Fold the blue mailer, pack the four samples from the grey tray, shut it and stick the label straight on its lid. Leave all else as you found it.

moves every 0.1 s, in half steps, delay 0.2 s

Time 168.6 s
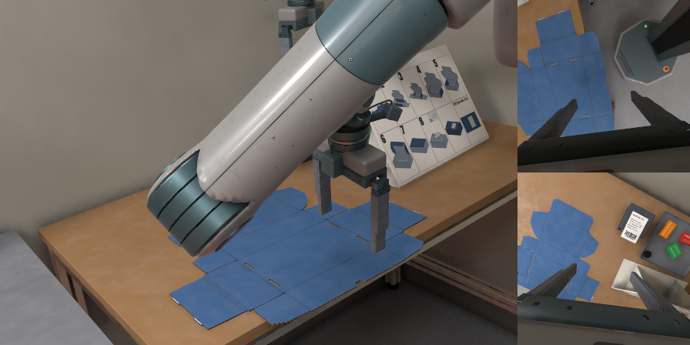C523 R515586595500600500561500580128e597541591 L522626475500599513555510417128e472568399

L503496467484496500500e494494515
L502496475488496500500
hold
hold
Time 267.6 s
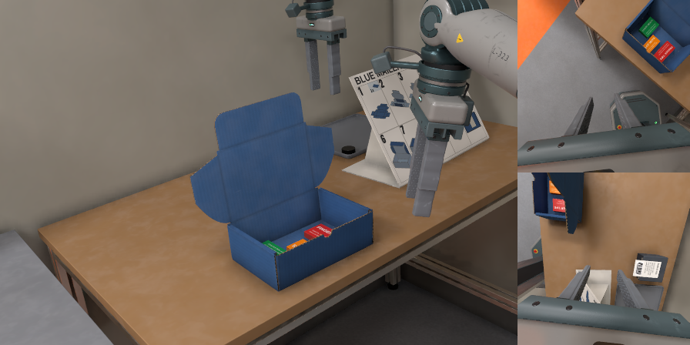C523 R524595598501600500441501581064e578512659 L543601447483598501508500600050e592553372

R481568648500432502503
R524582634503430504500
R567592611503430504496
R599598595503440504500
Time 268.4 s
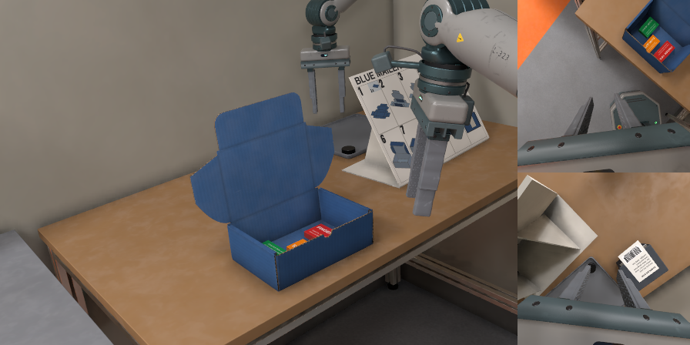C523 R534623641500600500402500519063e600513670 L543601447483598501508500600050e592553372

R536550523e506510499
hold
hold
hold
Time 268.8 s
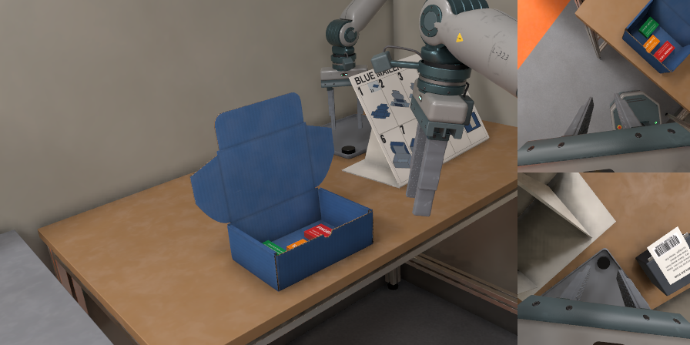C523 R544638648500600500401500515063e606516672 L543601447483598501508500600050e592553372

hold
hold
R502498498
R501498496
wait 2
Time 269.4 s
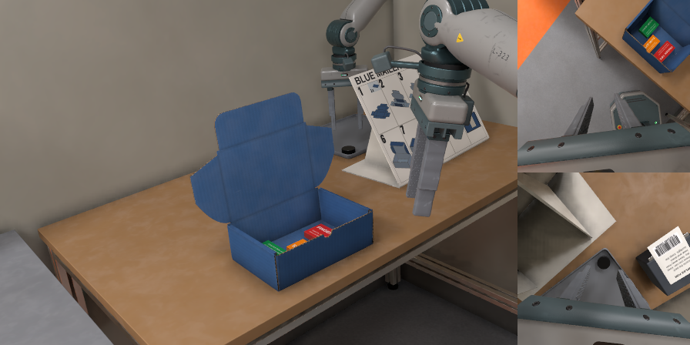C523 R544638648500600500401500515063e606516672 L543601447483598501508500600050e592553372

hold
R503534504500500500484
R505566507
R505586507
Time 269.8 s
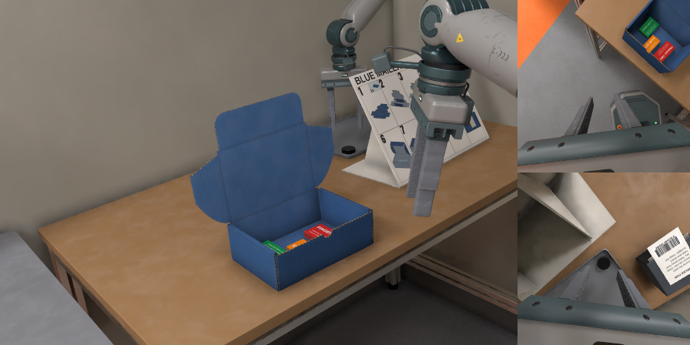C523 R544638648500600500401500515047e606517671 L543601447483598501508500600050e592553372

R503576504
R501554496
R501536492
R501518490
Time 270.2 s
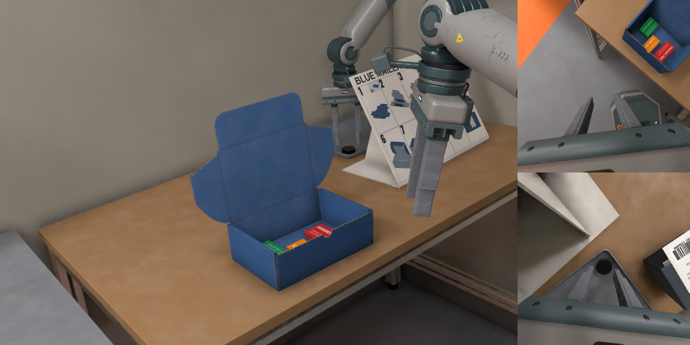C523 R545652649500600500401500515047e602524668 L543601447483598501508500600050e592553372

hold
hold
hold
R502498498500500500460
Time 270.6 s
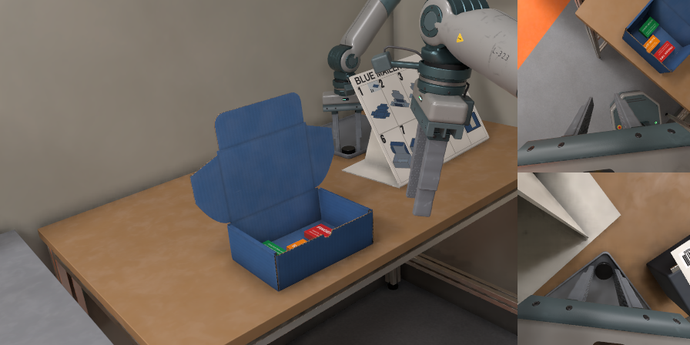C523 R544655648500600500401500515047e601526667 L543601447483598501508500600050e592553372

R502498500500500500460
R502498500500500500460
R502496500500500500490
R502492498500500500490
R502470498500500500490
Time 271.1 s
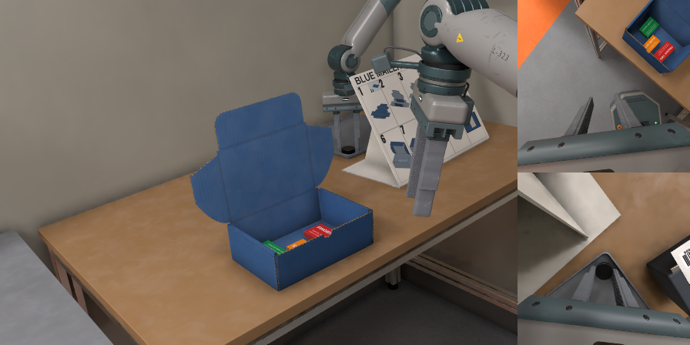C523 R544655648500600500401500515038e601526667 L543601447483598501508500600050e592553372

R502446498
R502426500
R502422500
R502444500
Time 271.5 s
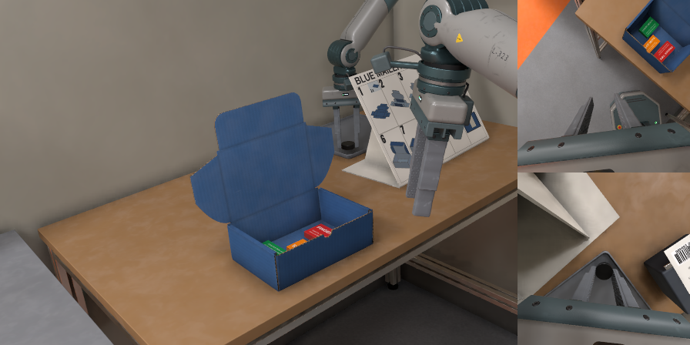C523 R544648648500600500401500515038e603522669 L543601447483598501508500600050e592553372

hold
hold
hold
hold
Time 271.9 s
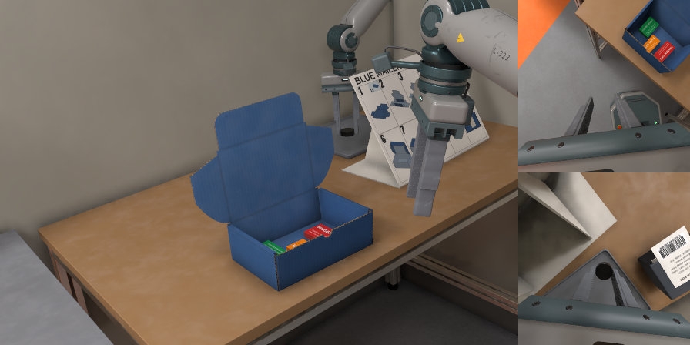C523 R545641648500600500401500515038e606519671 L543601447483598501508500600050e592553372

hold
R486448488500510500500
R466400475500522500500e491462507
R433374453500538500500
R412386436500550500500
